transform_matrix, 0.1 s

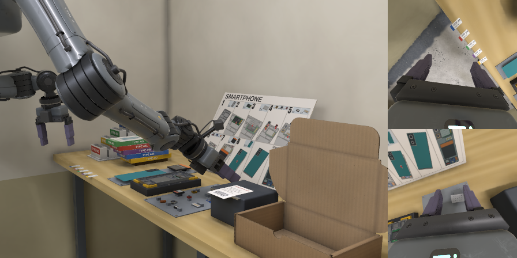R 563 -304 881, 76 -12 -64, -18 -98 -3, 50. L 273 243 928, 12 3 -99, 59 -81 5, 94. Base. Camera -178 -1126 1180, 60 79 -15, 80 -60 0
right matrix: 0.623 -0.184 0.760 0.563 -0.143 -0.982 -0.120 -0.304 0.769 -0.034 -0.639 0.881; gripper: 0.050
left matrix: 0.799 0.589 0.123 0.273 0.590 -0.807 0.032 0.243 0.118 0.047 -0.992 0.928; gripper: 0.094
base: 0.000 0.000 0.000

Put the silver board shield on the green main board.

right matrix: 0.622 -0.189 0.760 0.565 -0.146 -0.981 -0.124 -0.313 0.769 -0.034 -0.638 0.863
left matrix: 0.799 0.589 0.123 0.273 0.590 -0.807 0.034 0.244 0.119 0.046 -0.992 0.928
